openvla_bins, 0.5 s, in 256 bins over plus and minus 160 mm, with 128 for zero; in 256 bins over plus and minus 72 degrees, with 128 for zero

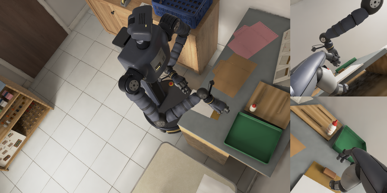R 504 79 1594, 30 37 88, 83 36 -43, 63, tips 15 10 124, 24 88 125, 6 88 125, -9 40 66, -21 39 59. L 290 -37 1738, 60 79 11, -8 -7 99, 63, tips 15 -10 125, 23 -87 126, 7 -88 125, -10 -40 66, -21 -39 59. Base. Camera 2454, -25 -35 -90

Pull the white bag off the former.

128 128 128 128 128 129 121 128 131 128 128 122 128 128 123 128 128 128 128 128 128 128 143 139 140 126 130 128 105 128 124 127 128 135 128 128 135 128 128 128 128 128 128 128 128 128 128
